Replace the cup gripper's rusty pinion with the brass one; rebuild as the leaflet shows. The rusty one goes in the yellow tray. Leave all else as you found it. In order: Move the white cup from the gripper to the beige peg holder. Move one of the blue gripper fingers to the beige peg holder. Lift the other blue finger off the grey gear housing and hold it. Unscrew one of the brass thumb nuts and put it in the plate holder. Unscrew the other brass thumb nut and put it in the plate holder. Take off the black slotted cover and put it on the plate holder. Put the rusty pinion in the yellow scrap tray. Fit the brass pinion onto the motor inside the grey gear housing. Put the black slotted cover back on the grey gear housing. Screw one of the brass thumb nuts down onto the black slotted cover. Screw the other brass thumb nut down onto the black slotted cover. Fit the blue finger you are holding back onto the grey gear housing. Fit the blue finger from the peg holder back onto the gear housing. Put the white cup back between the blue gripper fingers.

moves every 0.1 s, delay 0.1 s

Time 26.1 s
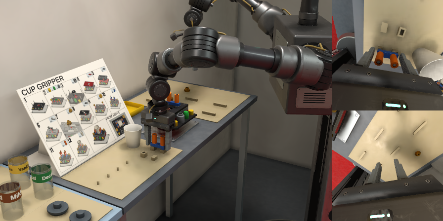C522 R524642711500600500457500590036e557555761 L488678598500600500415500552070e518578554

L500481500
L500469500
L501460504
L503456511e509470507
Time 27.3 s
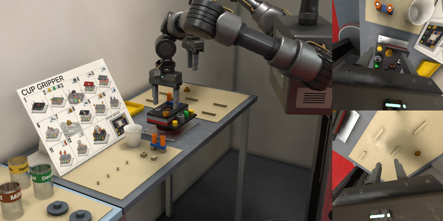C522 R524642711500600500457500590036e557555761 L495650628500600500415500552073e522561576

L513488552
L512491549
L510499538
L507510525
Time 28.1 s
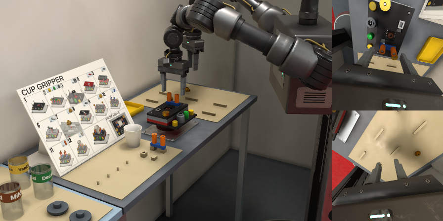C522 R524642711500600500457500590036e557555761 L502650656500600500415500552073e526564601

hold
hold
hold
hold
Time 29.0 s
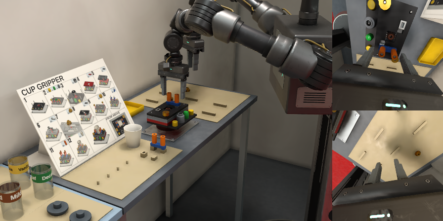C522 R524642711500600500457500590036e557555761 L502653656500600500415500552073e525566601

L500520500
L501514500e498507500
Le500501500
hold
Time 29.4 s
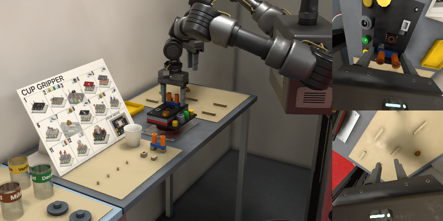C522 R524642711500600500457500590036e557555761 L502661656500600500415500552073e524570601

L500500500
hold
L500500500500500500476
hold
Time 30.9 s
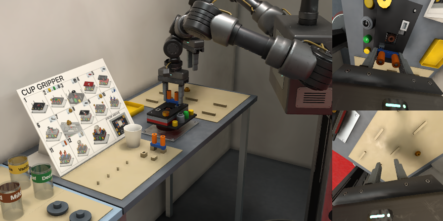C522 R524642711500600500457500590036e557555761 L502657656500600500415500552055e524568601

R495500491500498500500 L494472490
R490501482501496500500 L487479480
R485502473501495500500 L480490469
R479502463500493500500e475496465 L475497459500500500500
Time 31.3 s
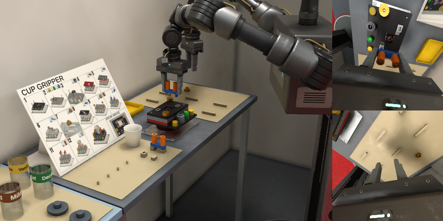C522 R522642708500600500454500589036e555555757 L500647652500600500415500552055e526562598

R475502457500491500500e474496459 L471500454
R474503454500490500500e473498455 L470500452
R475503454500491500500e475501455 L471500453
R474503454499491500500e477502454 L471500453
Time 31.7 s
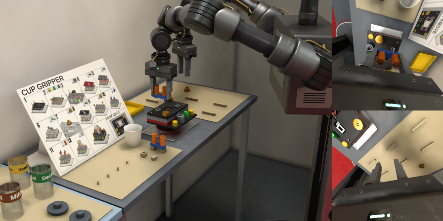C522 R512643690501600501443500582036e542554737 L488647633500600500415500552055e523561582

R474503454499491501500 L471501453
R476506458500491501500 L471501453e499500478
R479510463500493501500 L470500452e500500481
R486516475500495500500 L470499453
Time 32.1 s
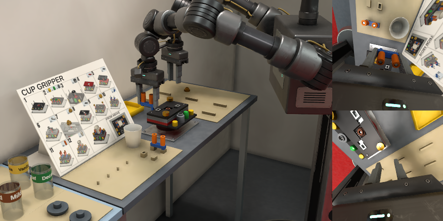C522 R503645674500600500435500576036e536555723 L478647616500600500415500552055e522561575

R493520486 L471499455
R497519495 L475500459e496510488
R499514500 L479500465e496511491
R500507501 L485500475
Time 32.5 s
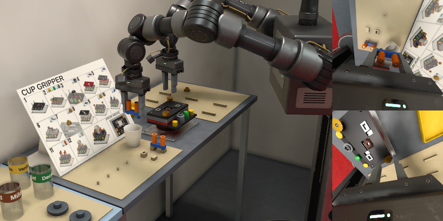C522 R499652667501600500431500573036e532560715 L467647598500600500415500552055e521563569

L490500484
hold
hold
L500500500
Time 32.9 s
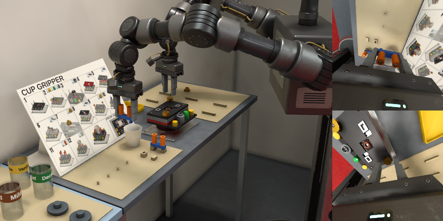C522 R499654667500600500431500573036e531562715 L462647591500600500415500552055e521566568

hold
hold
hold
R501503500
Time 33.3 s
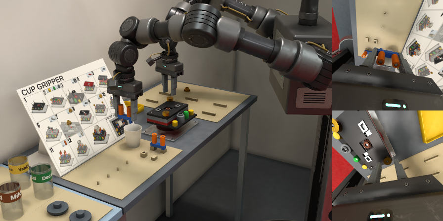C522 R499654667500600500431500573036e531561715 L462647590500600500415500552055e521566568

R501508500
R501514500500499500500
R501518500
R501516500
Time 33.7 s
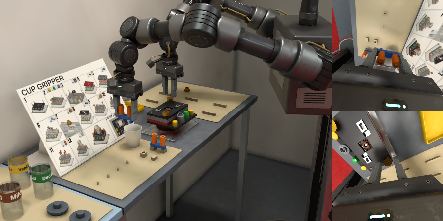C522 R499656667500600500431500572036e530563715 L462647591500600500415500552055e520566568

R500511500
hold
R501502500
hold
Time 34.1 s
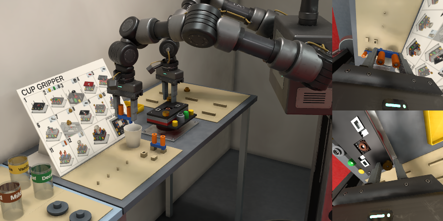C522 R499661667500600500431500572036e529567715 L462647591500600500415500552055e520566568

R500500500500500500479
hold
hold
hold
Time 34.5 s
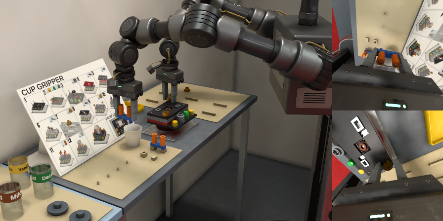C522 R499661667500600500431500572029e529567715 L462647591500600500415500552055e520566568

hold
hold
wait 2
R500500500500490501500
R500500500500477501500e502493498
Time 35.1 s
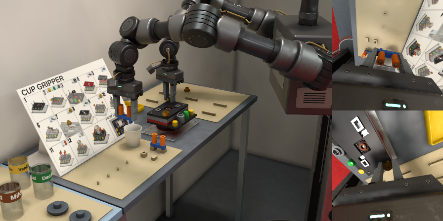C522 R499661667500600500430500571024e529567715 L462647591500600500415500552055e521566568

R500500500500461500500
R500500501500450500500
R500500501500444500500e505487494
R500500501500443500500
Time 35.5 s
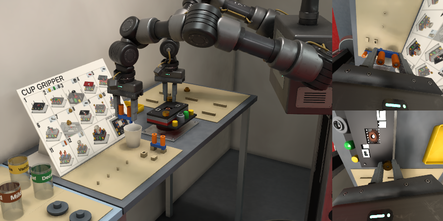C522 R499661667500600500403500523024e530564714 L462647590500600500415500552055e520566568

R499500501500443500500
R499500501500442501500e502495497
R499500501500442501500
R499500501500443501500e500501501
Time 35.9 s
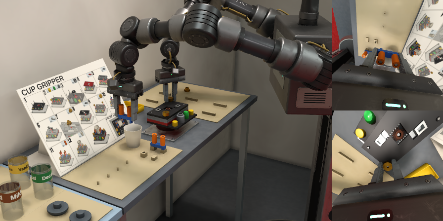C522 R500661667500600500415500447024e531560712 L462647590500600500415500552055e520566568

R498500501500444500500
R498500500500444500500e500500501
R498500500500443501500e500499500
R498500500500443501500e499502502
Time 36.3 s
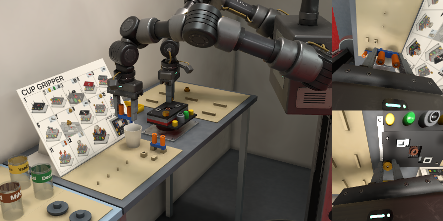C522 R500661667500600500476500403024e531560711 L462647591500600500415500552055e521566568

R499500500499442500500
R499500499499442500500e500501502
R499500499500443500500e500501501
R499500499499443500500
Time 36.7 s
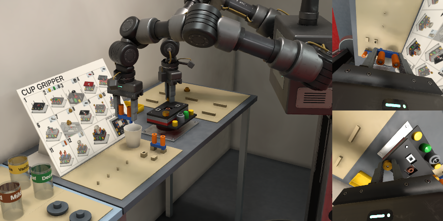C522 R500661667500600500552500415023e531560711 L462647591500600500415500552055e520566568

R499500499499442500500e500500501
R499500499499443500500e500500501
R499500499500443500500e499502502
R499500499500443500500
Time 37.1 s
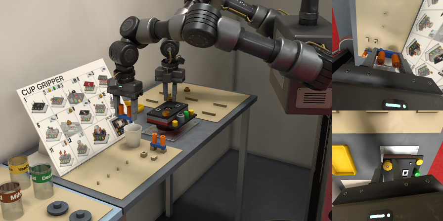C522 R499661667500600500597500477023e531560711 L462647591500600500415500552055e520566568

R499500499500443500500e499502501
R499500499500443500500
R499500499500443500500
R500500499500444500500
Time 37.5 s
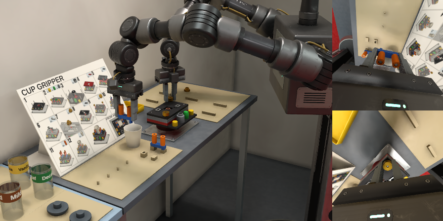C522 R499661667500600500585500553023e531560711 L462647591500600500415500552055e520566568

R500500499500454500500
R500500499500465500500
R500500499500480500500
hold
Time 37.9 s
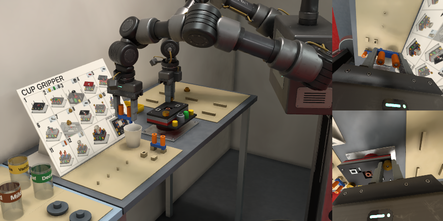C522 R499661667500600500540500592023e533556709 L462647591500600500415500552055e520566568

hold
hold
R500500499500512500510
R500500499500525500500
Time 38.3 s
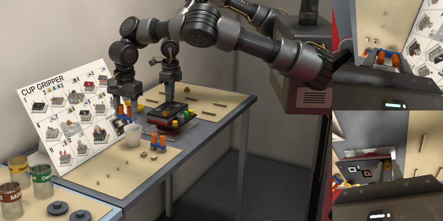C522 R499661667500600500540500592023e533556709 L462647591500600500415500552055e520566568

R500500499500541500500
R500500500500552500500
R500500500500558500500
R500500501500560500500
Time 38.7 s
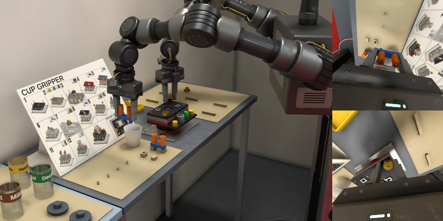C522 R499661667500600500589500545033e531560712 L462647590500600500415500552055e520566568

R500500500500560500500e497509507
R500500500500560500500
R500499500500559500500
R500500500500560500500
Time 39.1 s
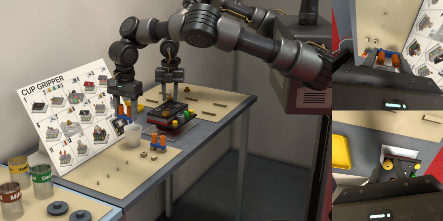C522 R499661667500600500594500465033e530565715 L462647590500600500415500552055e520566568

R500500500500560500500
R501501500500560500500
R500500500500560500500e497510505
R500500500500559500500
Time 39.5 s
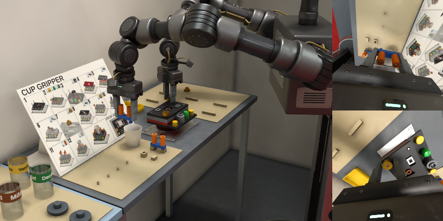C522 R499661667500600500547500412033e528569717 L462647591500600500415500552055e520566568

R500499500500560500500e498507502
R501500500500560500500e500501500
R500500500500560500500
R500500500500559500500e501496498
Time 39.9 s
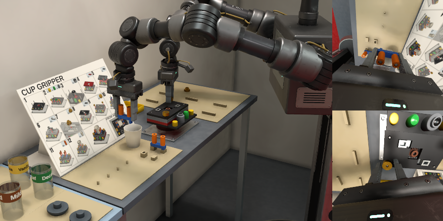C522 R499661667500600500467500406033e528571718 L462647591500600500415500552055e520566568

R501500500500559500500
R500499500500560500500e501496498
R501500500500560499500e500500499
R500500500500560500500e500500499
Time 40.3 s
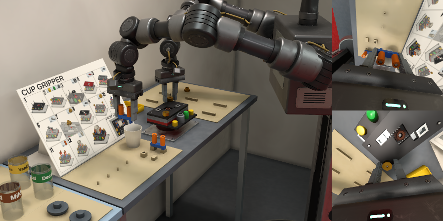C522 R499661667500600500409500459033e528571718 L462647591500600500415500552055e520566568

R501500500500560500500e500499499
R500500500500559500500
R500500500500559500500e500500501
R500500500500559500500e500500500
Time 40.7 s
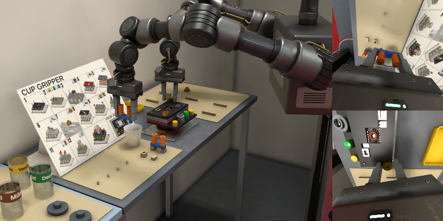C522 R499661667500600500408500539033e528571717 L462647591500600500415500552055e520566568

R500499500500560500500
R501500500500558500500e499503501
R501500500500549500500e501498500
R500499500500534500481
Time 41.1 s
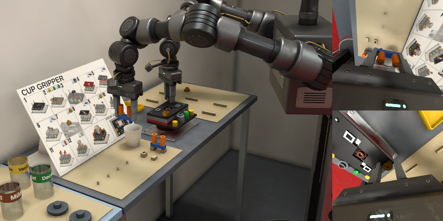C522 R499661667500600500464499593033e527572718 L462647591500600500415500552055e520566568

R500499500500509500500
R500500500499484500500
R500500500499461500500e502491497
R500500500500448500500
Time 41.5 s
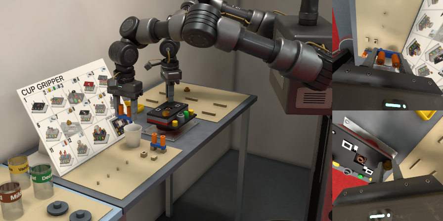C522 R499661667500600500467500595023e528571717 L462647591500600500415500552055e521566568

R500500500500442500500
R500500500500440500500e504488495
R500500500500440500500
R500500500500440500500
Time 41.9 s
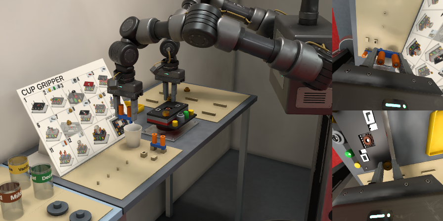C522 R499661667500600500410500544023e529567716 L462647591500600500415500552055e520566568

R500500500500439500500e504488493
R499500500500440500500
R499500500500439500500
R499500500500440500500
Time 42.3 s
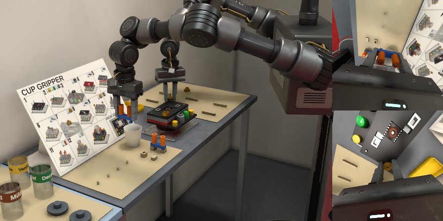C522 R500661667500600500407500463023e531562713 L462647591500600500415500552055e520566568

R499500500500441500500e502495497
R499500500500441500500
R498500500500440500500e500500500
R498500500500440500500
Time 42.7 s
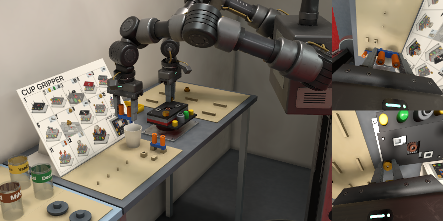C522 R500661667500600500464500407023e532559711 L462647591500600500415500552055e520566568

R498500500500440500500e499502501
R498500499500439501500
R498500499500440500500e499502502
R498500499500440500500
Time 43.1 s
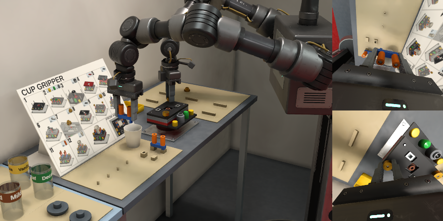C522 R500661667500600500544500410023e532559711 L462647591500600500415500552055e520566568

R498500499499440500500e499503502
R499500499499440500500
R499500499499440500500e499503502
R499500498499439500500
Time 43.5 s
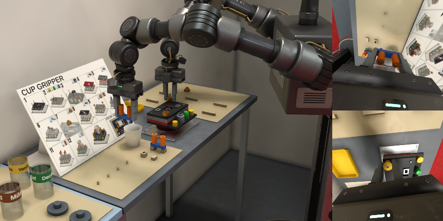C522 R500661668500600500596500471023e532559711 L462647591500600500415500552055e520566568

R499500498499440500500e499503502
R499500498499440500500e499502501
R499500498499440500500e498504503
R500500498499441500500
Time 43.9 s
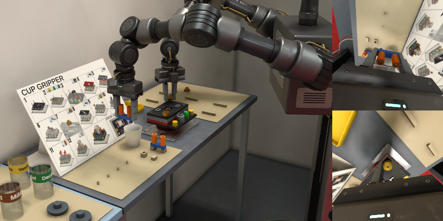C522 R499661668500600500587500550023e532559711 L462647591500600500415500552055e520566568

R500500498499451500500 L500500500
R500500499500463500500
R500500499500480500500
hold
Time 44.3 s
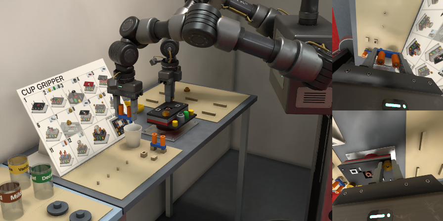C522 R499661667500600500540500591023e532558710 L462647591500600500415500552055e520566568

hold
hold
R500500499500511500510
R500500499500524500500
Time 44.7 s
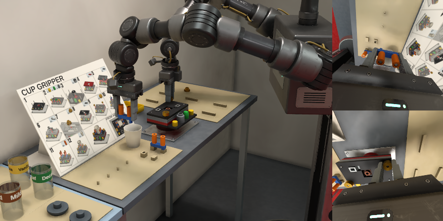C522 R499661667500600500540500592023e532558710 L462647591500600500415500552055e520566568

R500500499500541500500
R500500500500553500500
R500500501500559500500
R501500501500559500500
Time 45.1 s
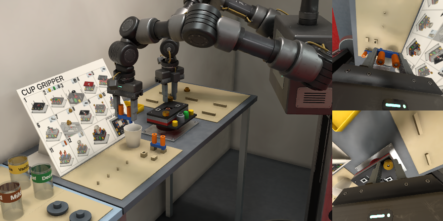C522 R499661667500600500584500554033e531561712 L462647591500600500415500552055e520566568

R501500500500560500500
R500500500500560500500
R500500500500560500500e497510506
R500500500500561500500
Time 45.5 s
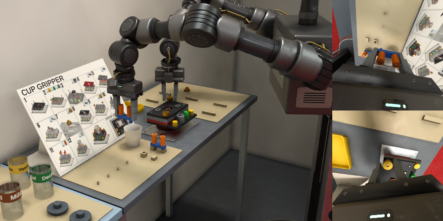C522 R499661667500600500597500476033e529566715 L462647591500600500415500552055e520566568

R500500500500561500500
R500500500500560500500
R500500500500559500500
R500500500500559500500e500501500
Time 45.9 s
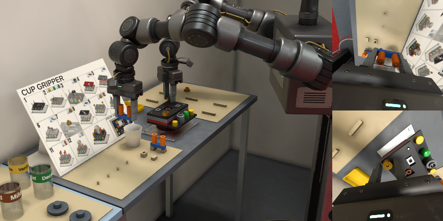C522 R499661667500600500538500408033e528572718 L462647591500600500415500552055e520566568

R501500500500560500500
R501499500500561500500e501496498
R501500500500560500500e500498499
R500500500500559500500e500498498
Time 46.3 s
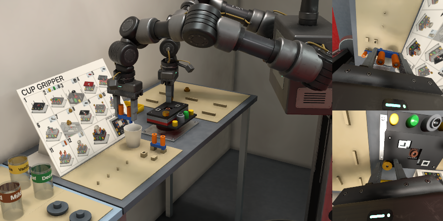C522 R499661667500600500467500405033e528571718 L462647591500600500415500552055e520566568

R500501500500560500500e500499498
R500500500500560500500
R500499500500560500500e501497499
R501500500500560499500
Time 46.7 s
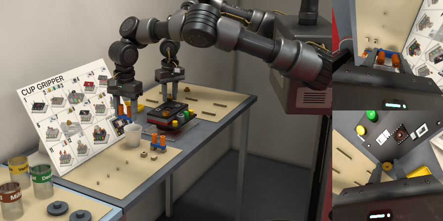C522 R499661667499600500409500459033e528571718 L462647591500600500415500552055e520566568

R500500500500560500500e500501500
R501500500500560500500e500500500
R500499500500560500500
R500499500500560500500e500498499
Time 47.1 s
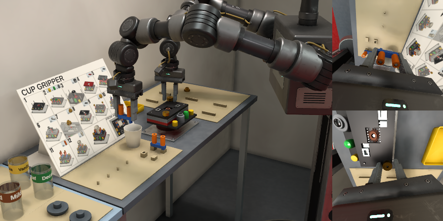C522 R499661667500600500408499539033e528571718 L462647591500600500415500552055e521566568

R500501500500560500500e500500500
R500500500500558500500
R501500500499548500500
R500499501500534500481e499505503
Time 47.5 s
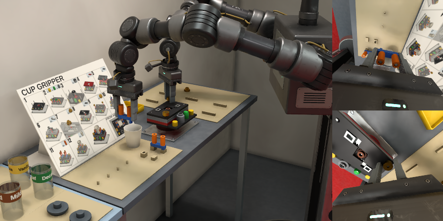C522 R499661667500600500464500593033e527572717 L462647591500600500415500552055e520566568

R500500501500509500500
R500500500500484500500
R500500500500461500500e502492497
R500500500500448500500
